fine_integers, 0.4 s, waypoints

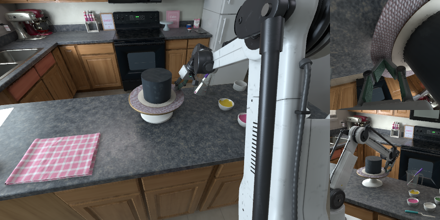R 794 -11 142, 27 37 -89, -30 91 29, 0. Base. Camera 63 186 614, 75 -13 -65, -17 -99 0
79439,-1085,14169,-3694,27493,4856,0,0,0,0

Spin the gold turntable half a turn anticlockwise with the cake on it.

79648,-1214,14414,-3675,27483,4838,24,7,12,-1
